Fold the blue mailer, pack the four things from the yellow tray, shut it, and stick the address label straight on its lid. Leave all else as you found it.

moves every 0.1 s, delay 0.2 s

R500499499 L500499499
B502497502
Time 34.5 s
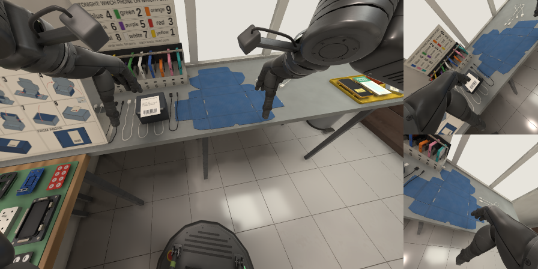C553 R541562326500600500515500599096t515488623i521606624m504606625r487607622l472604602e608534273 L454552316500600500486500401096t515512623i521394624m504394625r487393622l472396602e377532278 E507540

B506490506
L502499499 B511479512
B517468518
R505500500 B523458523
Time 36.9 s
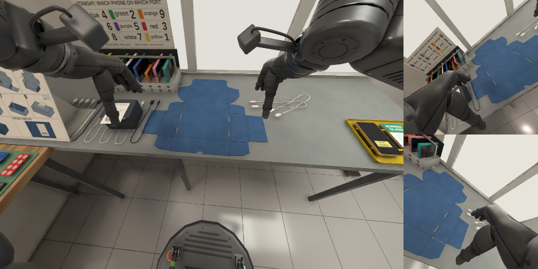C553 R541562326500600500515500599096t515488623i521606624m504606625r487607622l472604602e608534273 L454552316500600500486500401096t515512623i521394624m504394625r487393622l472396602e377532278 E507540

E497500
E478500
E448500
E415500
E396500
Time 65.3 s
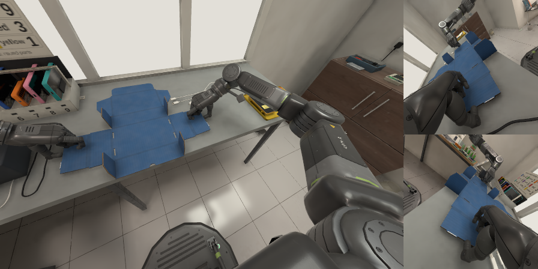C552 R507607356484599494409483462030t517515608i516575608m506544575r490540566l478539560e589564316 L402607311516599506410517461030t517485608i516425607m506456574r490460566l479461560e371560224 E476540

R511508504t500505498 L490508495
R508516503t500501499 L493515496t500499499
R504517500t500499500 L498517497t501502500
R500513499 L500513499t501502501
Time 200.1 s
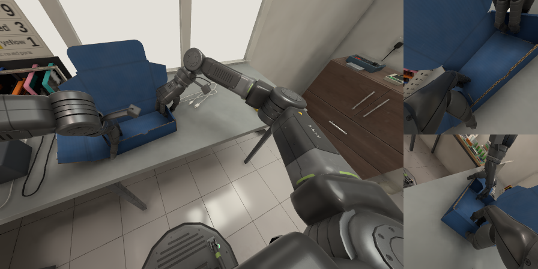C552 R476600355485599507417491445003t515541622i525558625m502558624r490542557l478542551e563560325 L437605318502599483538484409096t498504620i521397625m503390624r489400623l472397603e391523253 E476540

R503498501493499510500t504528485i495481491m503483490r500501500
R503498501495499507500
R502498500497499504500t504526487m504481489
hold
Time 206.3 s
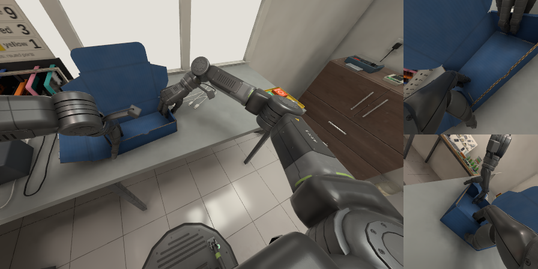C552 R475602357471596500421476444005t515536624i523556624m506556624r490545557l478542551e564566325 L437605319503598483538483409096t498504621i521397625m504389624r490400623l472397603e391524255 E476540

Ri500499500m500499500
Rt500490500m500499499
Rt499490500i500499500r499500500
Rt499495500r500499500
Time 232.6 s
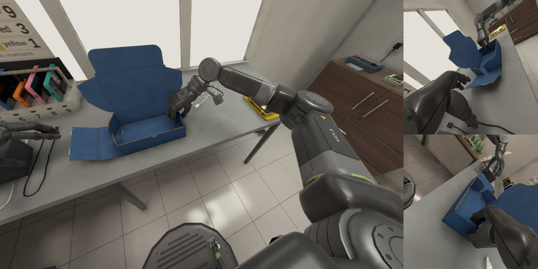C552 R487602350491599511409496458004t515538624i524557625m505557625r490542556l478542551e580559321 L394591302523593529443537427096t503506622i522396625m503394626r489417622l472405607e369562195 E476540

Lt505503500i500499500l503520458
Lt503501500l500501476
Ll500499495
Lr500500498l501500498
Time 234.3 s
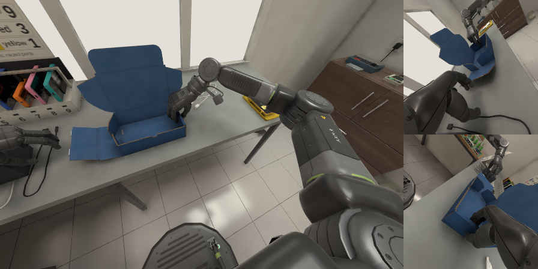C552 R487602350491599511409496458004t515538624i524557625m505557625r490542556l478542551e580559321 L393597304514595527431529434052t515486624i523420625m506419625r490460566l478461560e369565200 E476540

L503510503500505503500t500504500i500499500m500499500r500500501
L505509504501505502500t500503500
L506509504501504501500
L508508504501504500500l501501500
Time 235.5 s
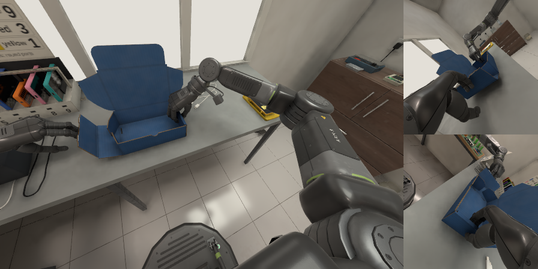C552 R487602350491599511409496458004t514537624i524556625m506556625r490543556l478542551e580559321 L409593313537583542428554456046t515484624i523423625m506424625r490460566l479461560e371574208 E476540

L540487519503504497500
L540489520502504498500i501495500
L538497518502505498500i501497500m500500499
L536507516502508496500
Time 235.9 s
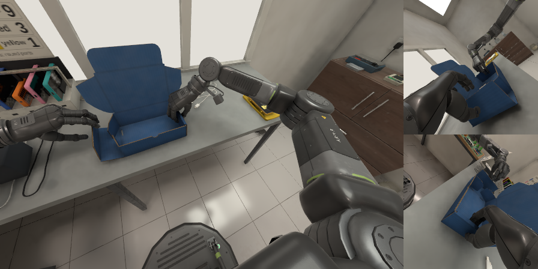C552 R487601350491599511409496458004t514537624i524556625m506557625r490543556l478542551e580559321 L423587320546577545431563463047t515485624i523424625m506422626r490460566l479461560e373578216 E476540

L528515512502508498500t500497500
L520517508500507500500
L512517505498504504500t501498500e505501513
R499499498500500500500 L511518504496503506500t502500501e502497513
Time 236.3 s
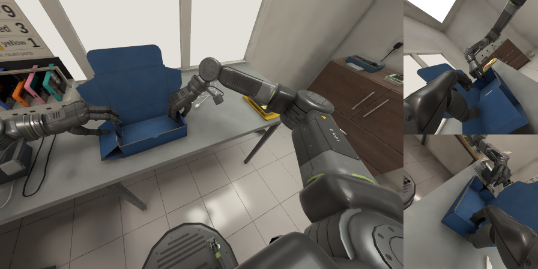C552 R487601350491599511409496458004t514537624i524556625m506556625r490543556l478542551e580559321 L435589326552574542430566471046t514483624i524422625m506422625r490460566l479461560e378583226 E476540

L507512503495502511500e499487513
L507508502492501516500
L507505502491501518500t501500500
L506505501491501517500
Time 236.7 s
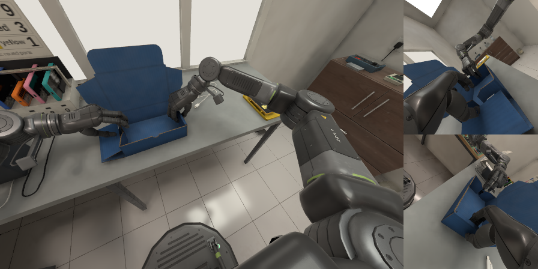C552 R488601350491599511409497458004t514537624i524556625m506556625r490543556l478542551e580559321 L438595327546582536423556470047t515483625i524422625m506422625r490460566l479461560e379581230 E476540

Rt503526489m500491496 L504504501494501511500
Lt502501500
L500500499500499501500
hold
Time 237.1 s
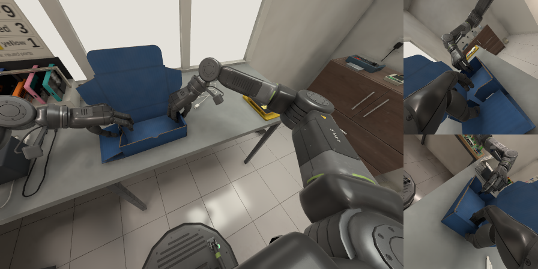C552 R487601350491599511409496458004t514537624i524556625m506556625r490543556l478542551e580559321 L440597327529592527413537467047t515483624i524422625m506422625r490460566l479461560e379574237 E476540

hold
hold
Lt501501500
Rt501515495i499494498m499495498 L500495498500500501500t500497500i500504500m500504500
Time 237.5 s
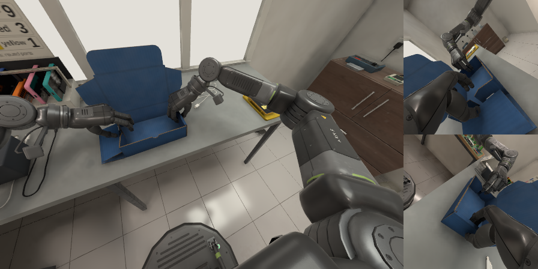C552 R487601350491599511409496458004t514537624i524556625m506557625r490543556l478542551e580559321 L440597327529592527413537466047t515484624i524422625m506422625r490460566l479461560e379573237 E476540

Rt500501500i500499500m500499500 L498486496499499502500t500492499i499504500m500503500r500500499l500500499
Rt500499500i500501500m500501500 L495478494498498504500t501480496i499509499m500508498r500500497l500500498
R499498498500500499500t500499500i500502500m500502500 L493474493497497505500t502470491i498514497m500513496l501500497
R499498498499500498500t500499499m500502499 L491475492497497506500t500505501i500499500m500500501r500500501l500500501
R498498497t500498500i500503500m500503500 L489475491497497507500t499517503
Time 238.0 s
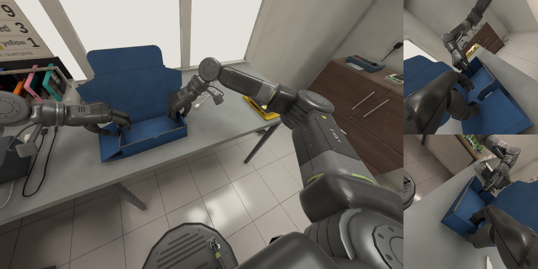C552 R487601349491599511409496458007t514535625i524557625m506557625r490543556l478542551e580559321 L439593326526593526413534465035t515476623i523427625m506426624r490460565l479461559e378571236 E476540

R498498497499499498500t500492499i500508500m500507500r500499502l500499501 L484475489496498508500t499520505i501492502l500500502e494476497
R499498497500499497500t501487499i500514500m500513500r500500504l501498505 L479474487495498510500
R499499497t501484500i500517500m500516500r500499504l500499503 L476475485494498511500
R499499497499500498500t501483500i500518500m500518500r500497505l501498505 L475478485494498511500
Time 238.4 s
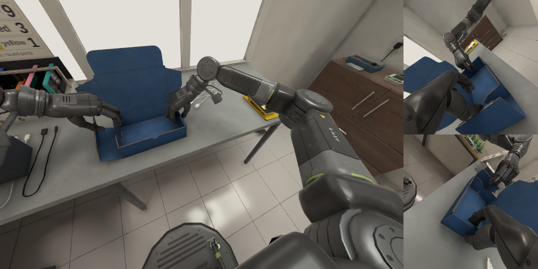C552 R487601349493599510409498458014t514532625i524561625m506561625r490543556l478542551e579558321 L434585323517596523412525461038t515479624i523426625m506426625r490460566l479461560e376563235 E476540

R498499497499500498500t500482500i500518500m500518500r500497504l500500503 L481483488495498509500
R498499497499500498500t500482500i499518500m500518500r500499504 L489490494
R498499497500500498500t500482500i499516500m500518500r500501503l500500502
R499499497499500498500t500482499i500516499m500518500r500500502
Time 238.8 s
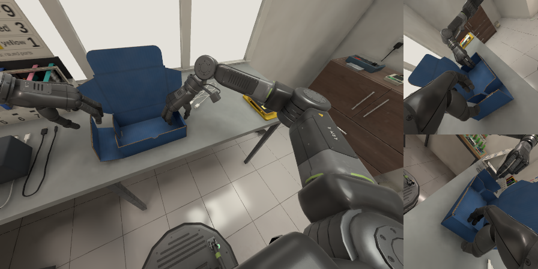C552 R486601348496600509410500457056t515512624i524583625m506583625r490540562l478540557e577558322 L425577318503598517410510457041t515481625i523426625m506426625r490460566l479461560e374555234 E476540

R499498497499499498500i500511499r500500502 L501499499
R499498497499499498500t500493499i500507499r500500501l501500501
R499498497500499498500
R499498497500500497500
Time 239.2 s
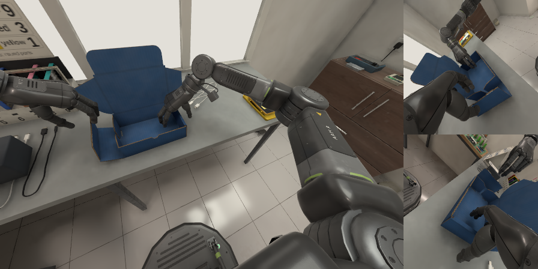C552 R486601347499600508410502457096t515490624i524604625m506604625r490540566l478540559e575557322 L424576318501599516410508456041t515481625i523426625m506426625r490460566l479461560e374554234 E476540

R499498497l500499500
R498498497499500498500
R499499497499500498500
R498499497499500498500
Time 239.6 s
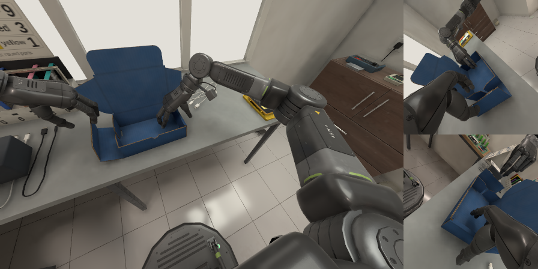C552 R485601346502600507410505457096t515488623i524606624m506606625r490540566l479539559e574556323 L424576318501599516410508456041t515481625i523426625m506426625r490460566l479461560e374554234 E476540

R499499498499500498500
hold
hold
R500503498 L502508500496499507500t500496500i500502500m500502500
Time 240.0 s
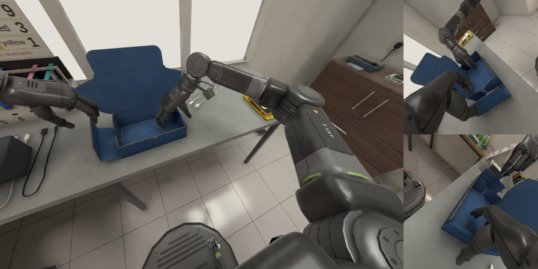C552 R484601346504600506410506456096t515488623i524606624m506606625r490540566l478539559e572556323 L424576318501599516410508456041t515481625i523426625m506426625r490460566l479461560e374554234 E476540

R498507497 L503517500493498514500t500493500i500505500m500505500
R498511497500500501500e499503500 L504525500491498517500m500505500
R498511497 L503526500493498515500t500495500i500505500m500505500
R499510498500500501500 L502526500495499509500t500495500i500505500m500505500
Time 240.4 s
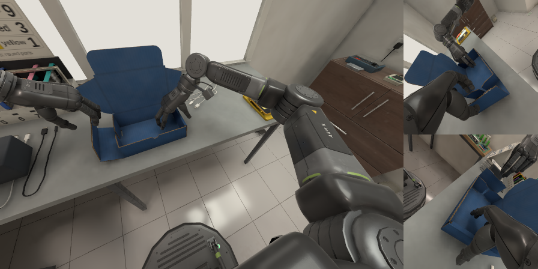C552 R484602345505600505410507456096t515488623i524606624m506606625r490540566l478539559e572557324 L424579318494599512411500455035t515478625i523428625m506428625r490460566l479461560e375553236 E476540

R498508497 L501521499t500499500i500502500m500502500
R499506498 L500513499500500501500t500491498i500504499m500505499r500500499l500500499
R499504499 Lt500499500i500502500m500502500r499500500l500499500
R500505499 Lt500493498i500504499m500504499r500500499l500500499
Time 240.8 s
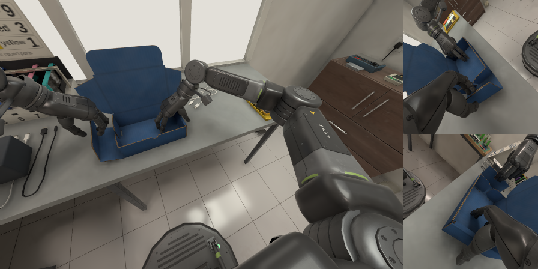C552 R483606345504600505410506456096t515488623i524606624m506606625r490540566l478539559e571558323 L424589318480598505412484454024t515472625i523434625m506434625r490460566l479461560e377553240 E476540

R501506500500500500500 Lt500503501i500500501m500499501r500500501l500500501
Lm500499500
Rm500499501
Lt500501500
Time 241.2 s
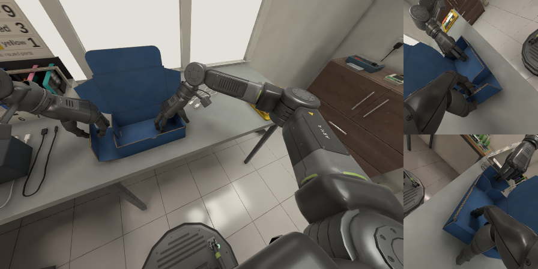C552 R482607345502600505410504456096t515488623i524606624m506607624r490540566l478539559e571559324 L424590318480598506412484454016t515467623i523437625m506437625r490460566l479461559e376554240 E476540

Rm499498502
hold
hold
Rm499497502
R501505499 L500498500
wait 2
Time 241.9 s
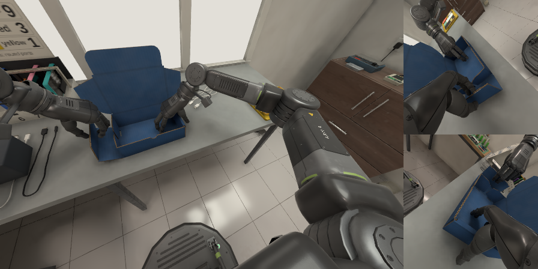C552 R482607345501600505410503456096t515488623i524606624m507607625r490540566l478539559e572559324 L423590318480598506412484454020t515470624i524435626m506436625r490460567l479461560e376554240 E476540

hold
Lt500498500i500505499m500502500
Rm498497501 Lt500496500i500507499m500505500
Lt500496500
Lt500496500i500504500m500505500
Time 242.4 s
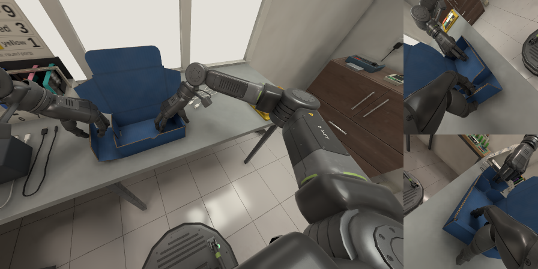C552 R482607345501600505410503456096t515488623i524606624m507607625r490540566l478539559e572559324 L423590318480598506412484454018t515470624i524438625m506436625r490460567l479461560e376554240 E476540

Lt500496500i500504500m500505500
Li500504500m500505500
Lt499496500i500504500m500505500
Lt499496500i500504500m500505500
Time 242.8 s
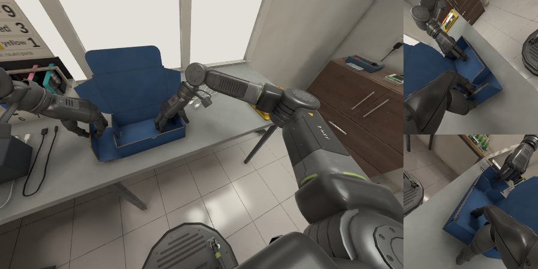C552 R482607345501600505410503456096t515488623i524606624m506606625r490540566l478539559e572559324 L423590318480598506412484454007t516465624i524444625m506443625r490460567l479461560e376554240 E476540

Lt500496500i500504500m500504500
Lt500496499i499501500m500502499r500500499l500500499
Lt501487495i498504498m500505497r500500497l501500498
Lt502479491i498508496m499508495l501500497
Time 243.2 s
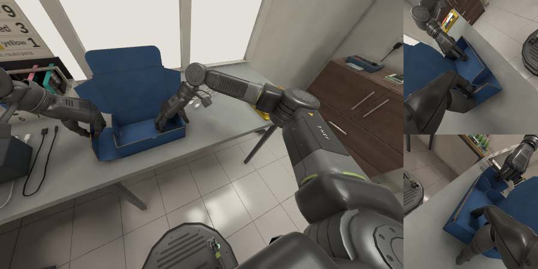C552 R482607345501600505410503456096t515488623i524606624m506606625r490540566l478539559e572559324 L423590318480598506412484454000t515463625i524448626m506447626r490460567l479461560e376554240 E476540

Lt503479490i498509495m499510494r500500497
Lt503479491i498511495m499511494r500500497l501500497
Lr500500497
Li498510496r500500497l501500498
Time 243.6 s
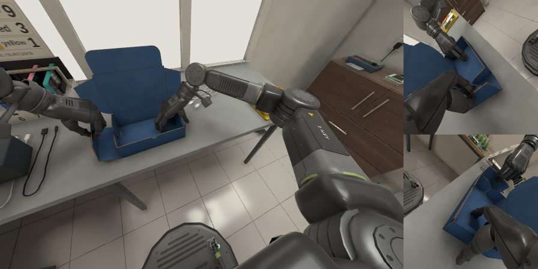C552 R482607345501600505410503456096t515488623i524606624m506606625r490540566l478539559e572559324 L423590318480598506412484454000t515460623i523448625m506447625r490460563l479461557e376554240 E476540

Lr500500497l500500498
Rm499498501
L501498499r500499497l500500498
L504492501499500501500e502493505
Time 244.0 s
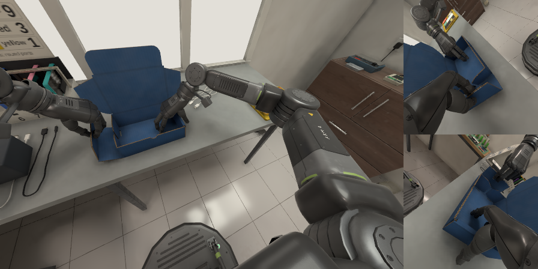C552 R482607345501600505410503456096t515488623i524606624m506606625r490540566l478539559e572559324 L423590318480598506412484454000t515461624i524448625m507448625r490460560l479461554e376554240 E476540

L508486503499500502500e505488510
L513483505498499503500r499499499l500499499
L515483506498499504500
L516485507497499505500
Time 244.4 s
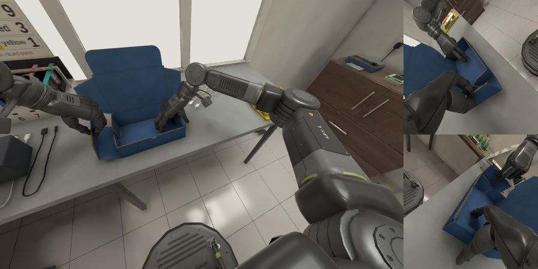C552 R482607345501600505410503456096t515488623i524606624m506606625r490540566l478539559e572559324 L425587319478597505413483455000t515461624i524448625m507448625r491459558l479461553e377552241 E476540

L517486508497499506500r500499499l500499499
L518488509497499506500
L519490509498499506500
L520492510497499506500m498511494r500498499l500499499
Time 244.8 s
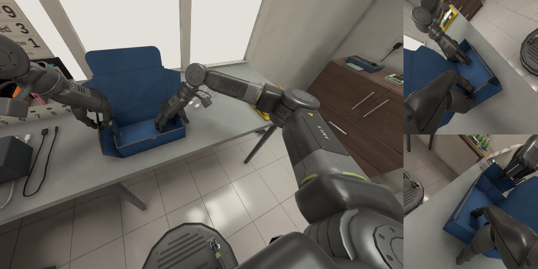C552 R482607345501600505410503456096t515488623i524606624m507607625r490540566l478539559e572559323 L431583321472596501415475454000t515460624i524448625m507447625r490458557l478459552e381548248 E476540

Rm498497502 L521493510497499507500
L521495510496499507500
L520496509497499507500
L515497507498499505500
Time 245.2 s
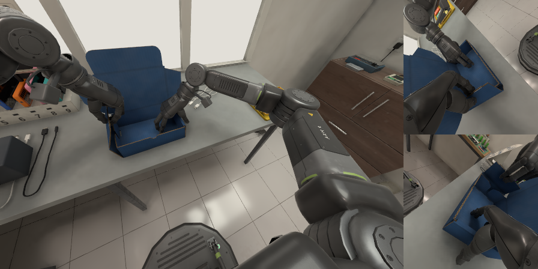C552 R482607345501600505410503456096t515488623i524606624m506606625r490540566l478539559e572559323 L437580325464593497418466454000t515460624i524448625m507447625r490457556l478458551e388544257 E476540

L510498505499499504500
L505498502
hold
hold
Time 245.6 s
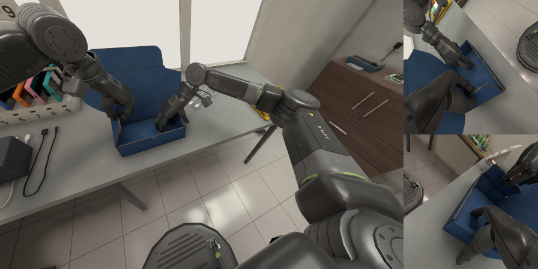C552 R482607345500600504410502456096t515488623i524606624m506606625r490540566l478539559e572559323 L442580327458590494421460454000t515461624i524448625m507447625r490457556l478458550e395541263 E476540

L499498499500501499500t502484494i498507497m499509495
Rm498498501 L498497498501501498500t501495498i499502499m499503498
L497496497501500497500t500501500i500499500m500499500
L496496497502500496500t500501500i500499500m500499500
L490496494504501493500t500502500i500498500m500498500e485503486
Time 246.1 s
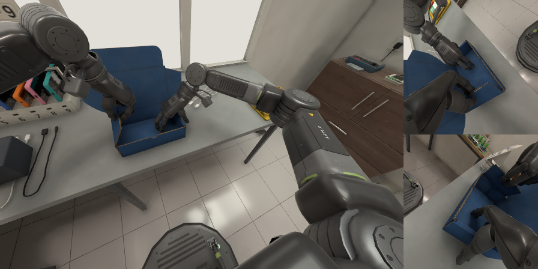C552 R482607345500600504410502456096t515488623i524606624m506606625r490540566l478539559e572559323 L442580327458591494420460455000t515461624i524448625m507447625r490457556l478458550e395542263 E476540

L483497491506502489500t500502500i500498500m500498500
Rm499497501 L478496488507502486500t500505500i500493500m500493500r500501501l500501501
L478495488508502485500t500511500i500488500m500488500r500501502l501503503
L479493488508503483500t500516500i500483500m500484500r500502506l500501504
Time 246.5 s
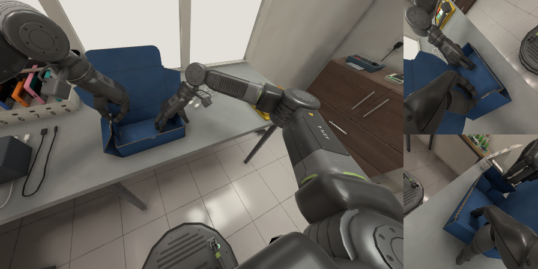C552 R482607344501600505410502456096t515488623i524606624m506607625r490540566l478539559e571559323 L439579325466594499417469454004t515464624i524446625m507445625r490457556l478458550e389542257 E476540

L481490489509503482500t500517500i500482500m499483500r500501504l501501503
L482488490510503480500t500511500r500502506l501500506
Rm500497501 L482488490511501480500r500501505
L480493488511499481500r500501505
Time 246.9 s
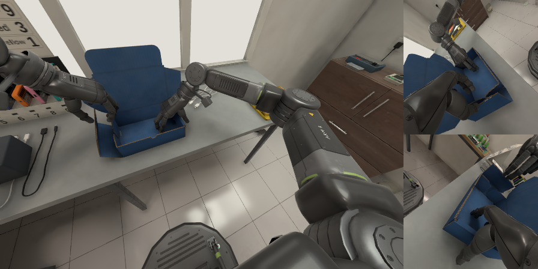C552 R482607344501600505410503456096t515488623i524606624m506606625r490540566l478539559e572559323 L432576322487599509411492455035t515479624i524429625m507428625r490459560l478460554e380549245 E476540

L478498486511496482500r500500502l500500502
L476504485511494482500r500500501e487520453
L476506485511493482500
Rm499498502 L479507486509494485500
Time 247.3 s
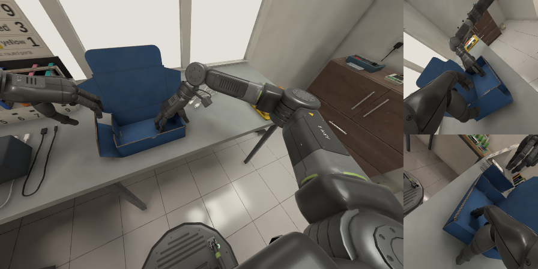C552 R482607345501600505410503456096t515488623i524606624m506606625r490540566l478539559e572559323 L426573319511597523413521455047t515484624i524422625m506422625r490460566l479461559e373557231 E476540

L484506489507495489500
L492503494504497494500
Rm500498501
hold
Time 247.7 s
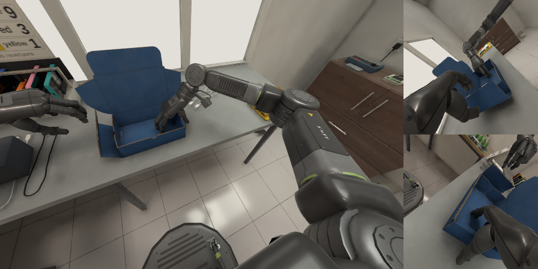C552 R482607345501600505410503456096t515488623i524606624m506606625r490540566l478539559e572560324 L418576315528589536423543453047t515484624i524422625m506422625r490460566l479461560e370564216 E476540

Rm500498501
L501499500
hold
hold
Rm499499501 L501500500
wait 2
L501515502504502494500
L502530504508504489500
